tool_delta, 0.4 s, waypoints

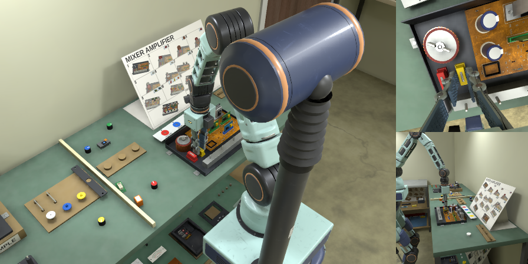R 12 1016 1010, 0 100 0, 69 0 72, 18. Base. Camera 1904, 0 68 73, 100 -1 0

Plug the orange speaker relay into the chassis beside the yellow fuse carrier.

R500495467500500499528 B500500500
